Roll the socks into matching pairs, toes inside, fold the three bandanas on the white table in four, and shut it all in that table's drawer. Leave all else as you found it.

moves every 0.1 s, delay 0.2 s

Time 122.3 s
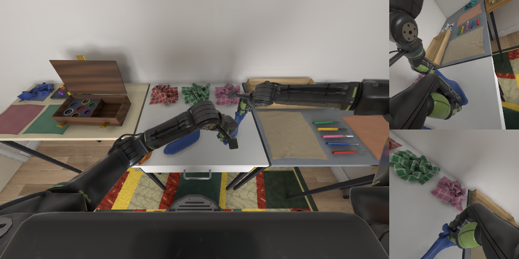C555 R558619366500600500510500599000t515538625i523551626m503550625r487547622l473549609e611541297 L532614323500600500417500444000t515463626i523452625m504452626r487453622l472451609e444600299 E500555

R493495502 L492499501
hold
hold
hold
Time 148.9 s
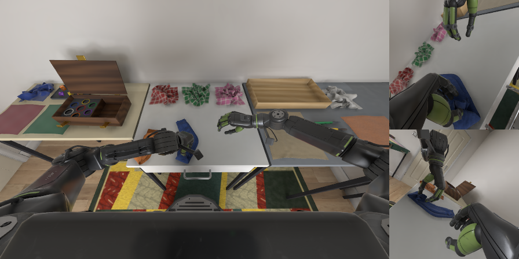C555 R536626340452587511415451520024t515527624i521566625m504567625r487567622l473568610e623575276 L493636319498600495460495409027t515474625i521433626m504432625r487432622l473430609e409599286 E500555

L498503496514500493500
L498503496513500494500
L498503497512500495500
L499502497510500495500
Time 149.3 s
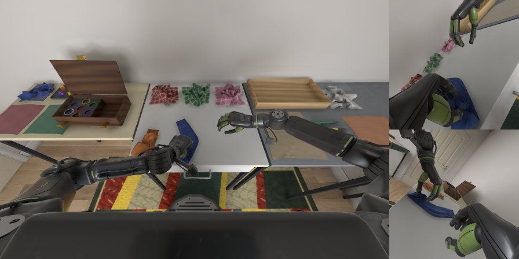C555 R536626340452587511415451520024t515527624i521566625m504567625r487567622l473568610e623575276 L493636318508598517461519410027t515474625i521433626m504432625r487432622l473430609e403602277 E500555

L499501498506500497500
Lt500499500
L499502499
hold
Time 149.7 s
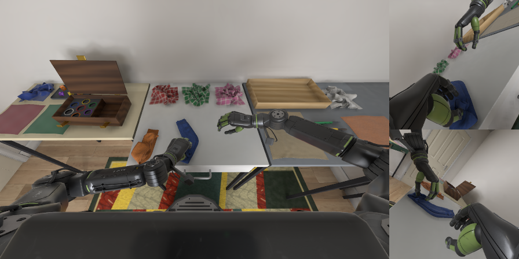C555 R536626341452587511415451520024t515527624i521566625m504567625r487567622l473568610e623575276 L493636318514594531462534414027t515474625i521433626m504432625r487432622l473430609e400604270 E500555

Lt499500500
L500500499t499504500i500496500m500496500r500496500l500496500
L500498499t499505500
L500496500499500501500t500506500
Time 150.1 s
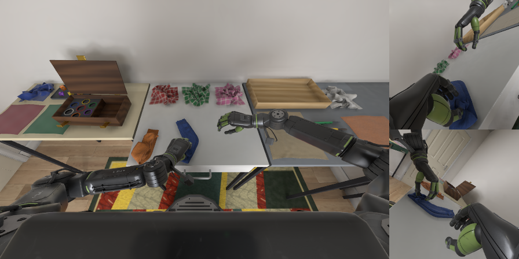C555 R536626341452587511415451520024t515527624i521566625m504567625r487567622l473568610e623575276 L493637318514594531462534414026t515473624i521433626m504432625r487432622l473430609e400604270 E500555

L500493500498500501500
L500491500498500501500t500501500
L500492498497500502500t500499500
L499493496496500502500
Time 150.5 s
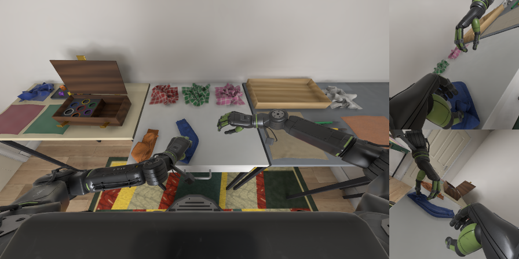C555 R536626340452587511415451520024t515527624i521566625m504567625r487567622l473568610e623575276 L493634318513595529462532413035t515479624i521429626m504428625r487428622l473426609e400604272 E500555

L498494496496500502500
L498495496496500502500
hold
L499500498
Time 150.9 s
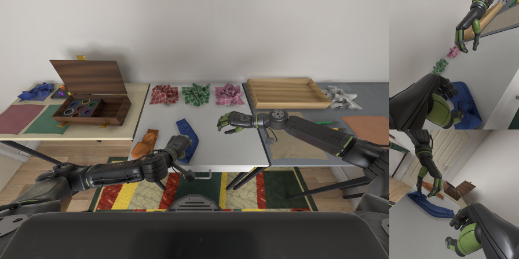C555 R536626340452587511415451520024t515527624i521566625m504567625r487567622l473568610e623575276 L493631316510597524461526412034t515478624i521429626m504428625r487428622l473426609e402603274 E500555

L499501499
hold
L499501499t500505500i500494500m500495500r500495500l500494500
L498501497499500500500
L496501494497500501500
L495501492496500501500i500499500
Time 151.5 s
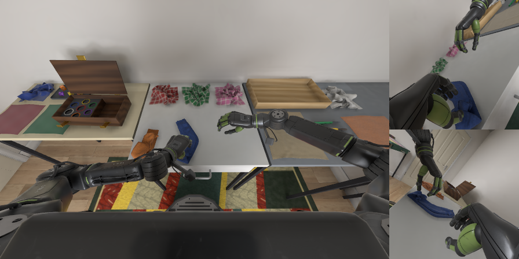C555 R536626340452587511415451520024t515527624i521566625m504567625r487567622l473568610e623575276 L492631316509597522461524411036t515479625i521428626m504428626r487427622l473425609e402602275 E500555

L495501491496500502500
L496501490496500502500
L496501491495500502500
L496505491493500503500
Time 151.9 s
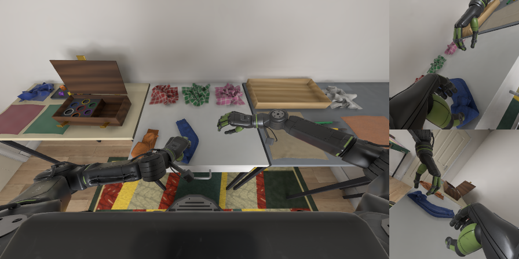C555 R536626340452587511415451520024t515527624i521566625m504567625r487567622l473568610e623575276 L491631313508598517461519410044t515483624i521423626m504424626r487423622l473420609e401602275 E500555

L496508492491500504500
L497510495492500503500
L498511498495500502500
L500511499497500502500
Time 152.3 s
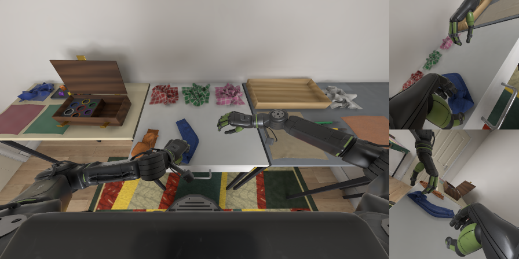C555 R536626340452587511415451520024t515527624i521566625m504567625r487567622l473568610e623575276 L489632309503600507460508409044t515483624i521423626m504423626r487423622l473420609e402602276 E500555

L500511499498501501500e501498503
L500510500498500501500
L499508501
L500505500
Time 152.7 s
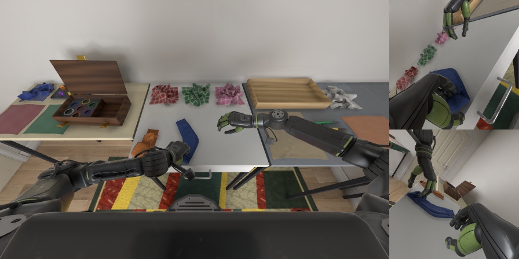C555 R536626340452587511415451520024t515527624i521566625m504567625r487567622l473568610e623575276 L489637308501600501459501409044t515483624i521423626m504423626r487423622l473420609e402602277 E500555

hold
Lm500499500
hold
L499502499i499500500
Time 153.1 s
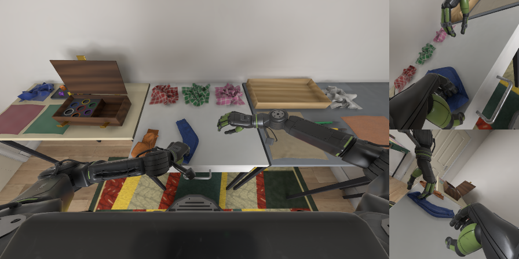C555 R536626340452587511415451520024t515527624i521566625m504567625r487567622l473568610e623575276 L489639309500600500460500408044t515483624i521423626m504424625r487423622l473420609e403602277 E500555

L498503496
L497504493500501500500
L496504491502501499500i500500499
L495505490504500498500
L494505489506500497500
L494505488508500496500i500501500
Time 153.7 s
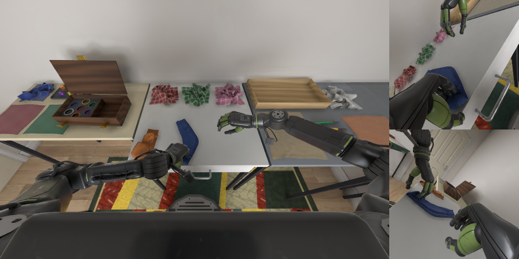C555 R536626340452587511415451520024t515527624i521566625m504567625r487567622l473568610e623575276 L488639307501600502459502409045t515483624i521423625m504423625r487423622l473420609e401602275 E500555

L494506488509500496500
L495506489510500495500
L495506489510500495500m500501500
L495506490510500495500i500502501
